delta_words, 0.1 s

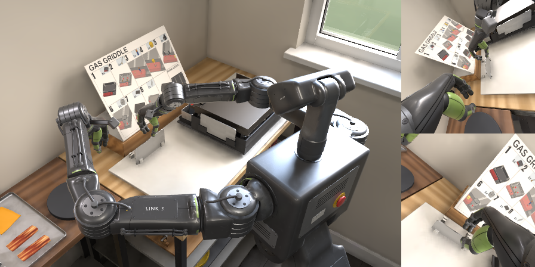R -164 928 1119, 0 100 1, -81 -1 58, 18, tips 15 30 124, 24 63 125, 6 63 125, -10 40 66, -21 39 59. L -297 846 942, -1 100 0, -12 -1 -99, 18, tips 15 -30 124, 24 -64 126, 7 -63 125, -10 -40 66, -21 -39 59. Base. Camera 1929, 1 64 77, 100 -2 0

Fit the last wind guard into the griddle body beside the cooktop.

R left 1 down 5t500501500i500500500m500500500r500500500l500500500 L right 0 open 1t500501500i500500500r500500500l500500500
